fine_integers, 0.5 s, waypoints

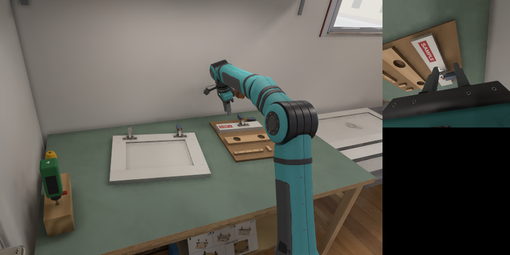R 858 -234 917, -7 -31 -95, 97 -24 0, 36. Base. Camera -115 524 1512, 75 -43 -50, -45 -89 8
85763,-23395,91664,22991,17984,-3684,3600,0,0,0

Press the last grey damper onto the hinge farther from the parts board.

85436,-35740,90941,21853,17402,-5308,3600,-4,-9,1
